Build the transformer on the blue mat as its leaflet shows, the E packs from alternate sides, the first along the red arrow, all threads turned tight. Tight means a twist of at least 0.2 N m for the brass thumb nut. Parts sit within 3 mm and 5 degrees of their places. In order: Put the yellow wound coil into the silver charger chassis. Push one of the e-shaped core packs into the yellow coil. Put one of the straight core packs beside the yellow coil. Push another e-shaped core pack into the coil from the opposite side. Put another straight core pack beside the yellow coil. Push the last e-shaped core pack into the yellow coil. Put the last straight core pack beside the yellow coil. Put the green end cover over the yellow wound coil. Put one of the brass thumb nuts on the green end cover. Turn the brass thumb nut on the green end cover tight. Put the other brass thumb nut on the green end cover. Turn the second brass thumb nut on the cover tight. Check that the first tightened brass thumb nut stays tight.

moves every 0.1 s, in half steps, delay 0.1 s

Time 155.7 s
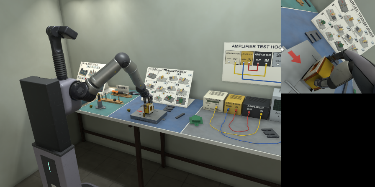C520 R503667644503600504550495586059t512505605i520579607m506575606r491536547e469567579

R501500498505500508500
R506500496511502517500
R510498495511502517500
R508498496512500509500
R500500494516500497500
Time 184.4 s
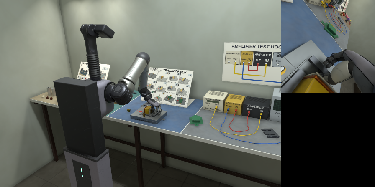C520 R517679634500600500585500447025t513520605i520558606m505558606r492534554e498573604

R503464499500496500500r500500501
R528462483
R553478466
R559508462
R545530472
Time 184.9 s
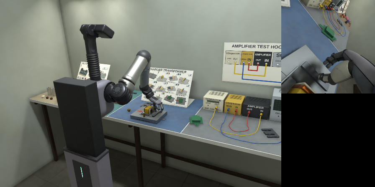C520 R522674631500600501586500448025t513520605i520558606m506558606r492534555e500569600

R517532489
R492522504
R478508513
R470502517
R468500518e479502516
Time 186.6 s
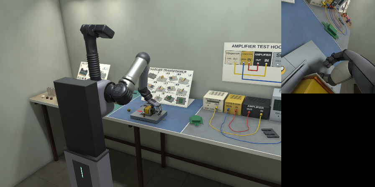C520 R517678633500600500586500448023t512521604i520557605m506558605r492534556e498573604

R514404490501498498500t500500501
R507382494503494497500
R499370497504488495500t500502500m501500500
R496380499508478495500t500493500i500508500m501509500e477424423
R497404497510470489500t500484500i500517500m501517500e473436430
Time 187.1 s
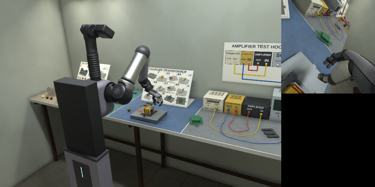C520 R520661632501600502587500451025t512520605i520558606m505558605r492534556e499561593

R497436497514462486500t500479500i500520500m500520500e470448442
R497462497514460484500
R496480499514458484500i500507499
R496492499513458481500
R496498499513458481500
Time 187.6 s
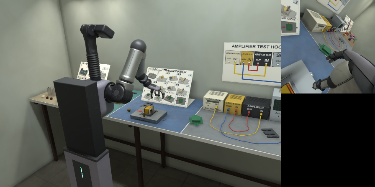C520 R520647632509599513597494476067t512499605i520579606m505579606r492534556e493551582

R494500498511458481500
R497500497511464483500
R496502499508470484500
R496500499506478489500
hold
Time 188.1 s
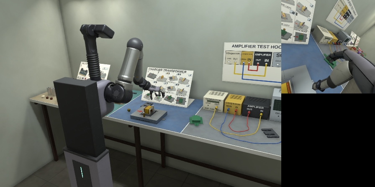C520 R520647632516596524599483501068t512498605i520579605m505579606r492534556e489548580

hold
R498500499
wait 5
R497500501
hold
hold
hold
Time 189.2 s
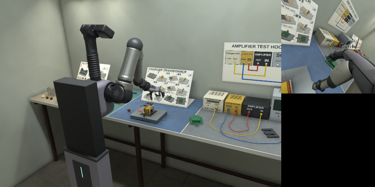C520 R520648632517595525598482504068t512498605i520579605m505579606r492534556e489548579

B500498500
B500492500
B500483500
B500474500
B500465500
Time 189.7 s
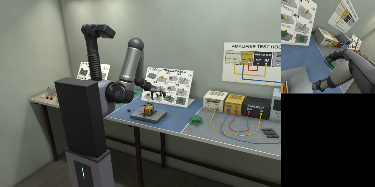C520 R521647631517595525598481504068t512498605i520579605m505579606r492534556e491548578

B500456500
B500449500
B499442500
B499437500
R501500498 B500433500
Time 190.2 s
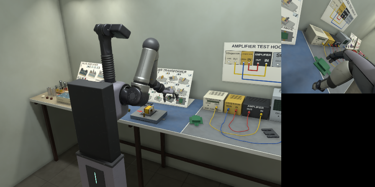C520 R545648617517595525598481504068t512498605i520579605m505579606r492534556e511548566

B500430500
B500427500
B499426500
B500427500
B500428500
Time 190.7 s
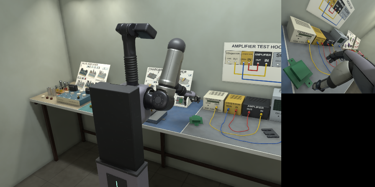C520 R577648597517595525598482504068t512498605i520579605m505579606r492534556e542548547

B500431500
B499434500
B499439500
B500445500
B500453500
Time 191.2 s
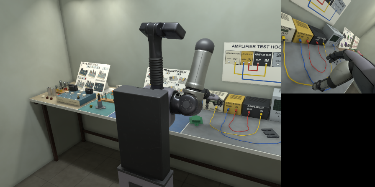C520 R606648580517595525598482504068t512498605i520579605m505579606r492534556e573548529

B500460500
B500468500
B500477500
B500487500
hold
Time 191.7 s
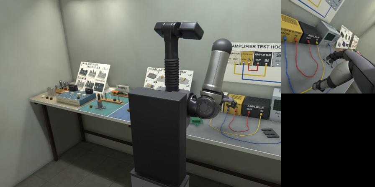C520 R621648571517595525598482504068t512498605i520579605m505579606r492534556e589548519

hold
hold
hold
hold
R511500498497490497500
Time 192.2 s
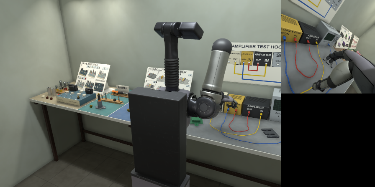C520 R621648571517595525598482504068t512498605i520579605m505579606r492534556e590548518

R525498496496480494500
R543498494493470489500
R555498490490462488500
R562500489488456485500
R564500489488454485500
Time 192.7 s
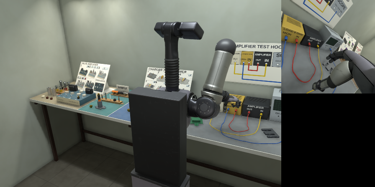C520 R628648570518595524595477522068t512498605i520579605m505579606r492534556e593548516

R564500489488454485500
R564498489488454485500
R565498490487454484500
R564498489487452484500
R565500490487452484500
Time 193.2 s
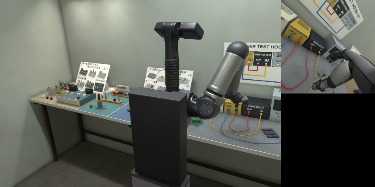C520 R642648568520595522580471553068t512498605i520579605m505579606r492534556e603550507

R564500489488452487500
R564500489488454487500
R564498489486454486500
R564498489486454486500
R563498491486454486500
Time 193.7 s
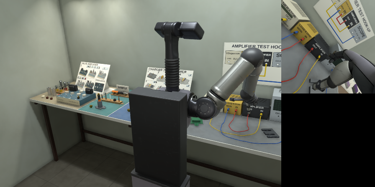C520 R655648565522595520555471578068t512498605i520579605m505579606r492534556e614556494

R565498490486454486500
R565500490486454486500
R565504490483454487500
R564512489485454488500
R557540491487460489500
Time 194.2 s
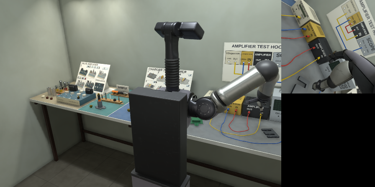C520 R667648564524595518528475593068t512498605i520579605m505579606r492534556e623567482

R546570491489466490500
R531598492492478493500
R517608495
R505602498
R500584500
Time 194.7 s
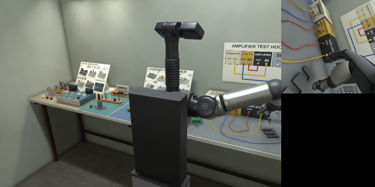C520 R677664562526595516505482598068t512498605i520579605m505579606r492534556e633586477

R498554499
hold
hold
hold
hold
R506500502495500507500
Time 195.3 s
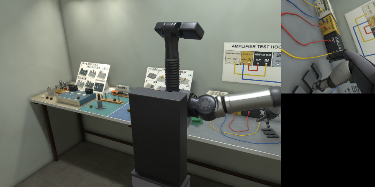C520 R677673562526595517505481598068t512498605i520579605m505579606r492534556e635594478

R514504503491500514500
R526506503485500524500
R534508506481500529500
R538510508479500533500
R535512509479500533500
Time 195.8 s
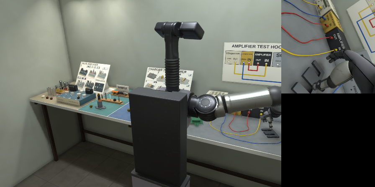C520 R681675562514599508507491599068t512498605i520579605m505579606r492534556e637596483

R524526509485500524500
R514538507490500515500
R505546504
R502546501
R498540499
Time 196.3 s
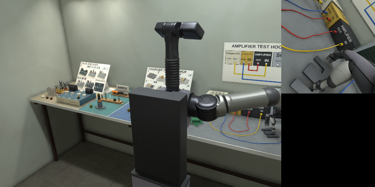C520 R685681563500600500507501600068t512498605i520579605m505579606r492534556e638602495

R498534499
hold
R497510497
Rm500501500
hold
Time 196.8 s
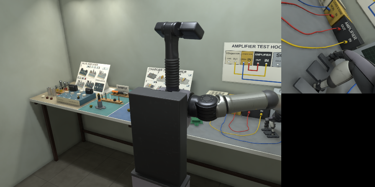C520 R685686563500600500507500600067t512499605i520579605m505579605r492534556e638606497

hold
Rt500502499i500495500m500496500
Rt500503499i500494500m500495500
R498502499t500503500i500494500
Rt500505500i500500501m500495500
Rt500501500i500501500m500495500
Rm500495500
Ri500501500m500495500
hold
Rm500495500
Rt500506500i500497500m500498500
Rt501514500i499493500m500494500r500500498
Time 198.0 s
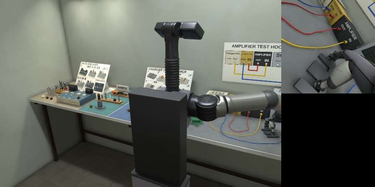C520 R685687563500600500507500600062t512503604i520577605m505577605r492534556e638606497

Rt501521499i499490500m500490499
Rt501522498i499490500m500488499r500500497
Ri499488500m500487499
Rt501521498r500500498
Rr500500498
Rr500500498
hold
Rr500500498
R499498497
R499494497
R499480497r500501498
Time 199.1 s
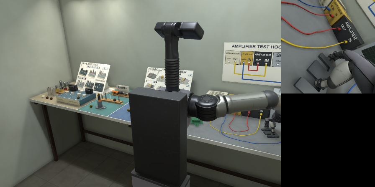C520 R685687563500600500507500600059t512505604i520577605m506577605r492534549e638606497

R498454499
R497424501
R496400500
R496384500r500501499
R496380499
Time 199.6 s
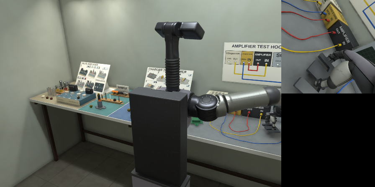C520 R685678563500600500507500600059t513505604i520576605m506576605r492535548e638600495

R494378498500502500500
R487382495500504500500
R468392488500512500500
R439412475500524500500
R411440465500534500500e450400434
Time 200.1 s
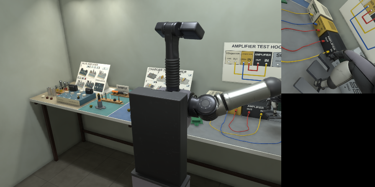C520 R683653562500600500511500599059t512505604i520576605m506576605r492536547e635588489

R391464455500542500500e434386448
R386482451500544500500
R390490451499544502500
R401496455499540502500e409390528
R421496465499532502500e418410544
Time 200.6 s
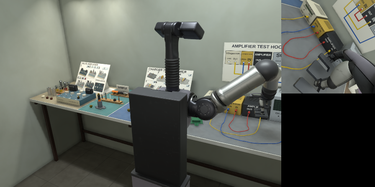C520 R662648554500600500538500593059t513505604i520576605m506576605r492536547e622566480

R439496473500524500500e430430546
R460496481498518499500e450454537
R477498487e470474523
Re485490512
hold
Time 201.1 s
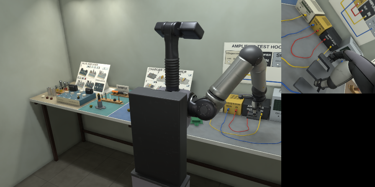C520 R652648549500600500551500586059t513505604i520576605m506576605r492536547e609552487

hold
hold
hold
B500503500
B500509500
B501517500
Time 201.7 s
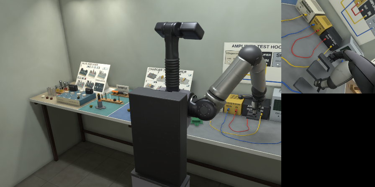C520 R652648549500600500551500586059t513505604i520576605m506576605r492536547e608552488

B501524500
B501532500
B502538500
B502544500
B502550500
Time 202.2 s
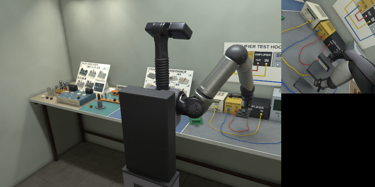C520 R641648556500600500551500586059t513505604i520576605m506576605r492536547e597551495

Rt500521498i500489500m499488499 B502556500
B503560500
B503564500
B503568500
R498496499 B503571500
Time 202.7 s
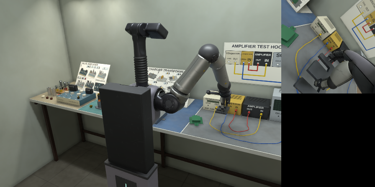C520 R616648572500600500551500586059t512505604i520576605m505576605r492536547e572551511

B503573500
B503575500
B503576500
B503576499
B503576499
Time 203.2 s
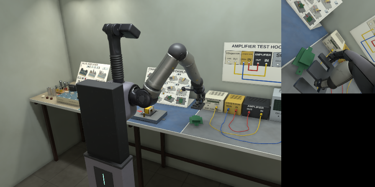C520 R581648595500600500551500586059t512505604i520576605m505576605r492536547e541551532

B503575500
B503572500
B503569500
B503566500
B502562500
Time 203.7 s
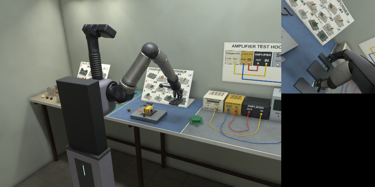C520 R550648616500600500551500586059t512505604i520576605m505576605r492536547e509552552

B502557500
B502552500
B502547500
B502540500
B502533500
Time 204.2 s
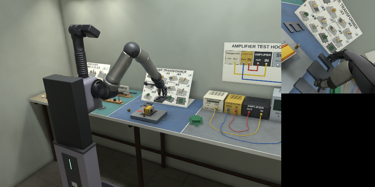C520 R526648631500600500551500586059t512505604i520576605m505576605r492536547e485552568

B501527500
B501520500
B500512500
B500505500
hold
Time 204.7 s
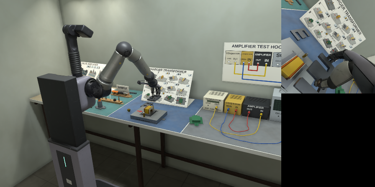C520 R517648637500600500551500586059t512505604i520576605m505576605r492536547e474552575

hold
hold
hold
R500506500
R508524496
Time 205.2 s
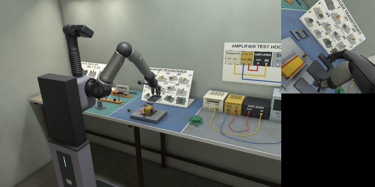C520 R518648637500600500551500586059t512505604i520576605m505576605r492536547e474552575

R515558493498500499500
R520590492
R520612492
R515616495498500499500
R499596502
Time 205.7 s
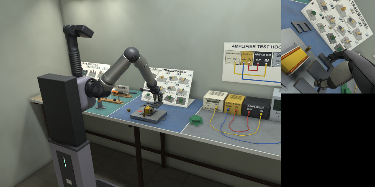C520 R521663636500600499551501586059t512505604i520576605m505576605r492536547e483559576

R484568509
R479536509
R483514506
hold
R496498500
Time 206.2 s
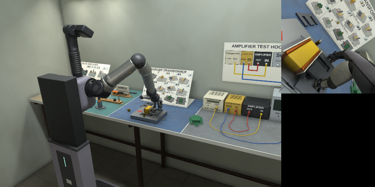C520 R519675637500600498551501586059t512505604i520576605m505576605r492536547e491569578

hold
hold
R497498501497500497500
R495502502496500494500
R490502505496500492500
R484500509
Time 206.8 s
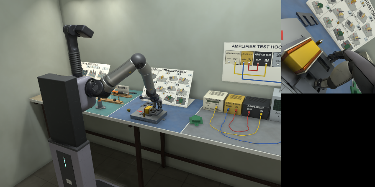C520 R519675637501600498551501586059t512505604i520576605m505576605r492536547e491569579

R478498513
R470496517
R468496518
R468496518
R475500514501500503500
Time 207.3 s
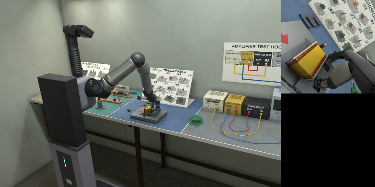C520 R515676639504600497552501586059t512505604i520576605m505576605r492536547e490568583

R484504509502500505500t501516499i499491500m500491499
Rt500505500i500497500m500497500
Rt500499500i500501500m500501500
Rt500498500i500503500m500502500
Rt500497500i500504500m500503500
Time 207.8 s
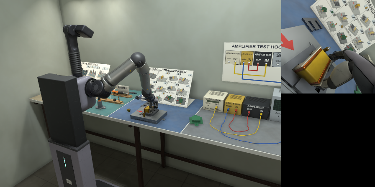C520 R512677641502600498551501586061t512503604i520577605m505577605r492536547e491569584

Rm500503500
Rt501498500i500501500
Rt501498500m499500500
Ri500499500m500499500
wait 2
R504480500502500501500
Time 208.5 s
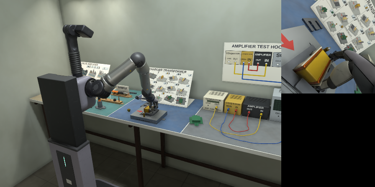C520 R512676641501600498551501586067t512499604i520579605m505579605r492536547e491569584

R515464499
R548464496504500501500
R574480491r500499504
R576506490
R560524492r500499504
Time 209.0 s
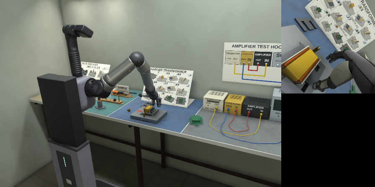C520 R520672641501600500551500586067t512499604i520579605m505579605r492535548e490567581

R525530501r500499505
R498524510
R477514517r500499504
R467506520
R462502522
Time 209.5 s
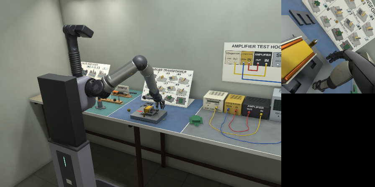C520 R524677641501600500551500586067t512499604i520579605m505579605r492534555e494573581

R463500520
R471500515t502500500
hold
Rt503501500
hold
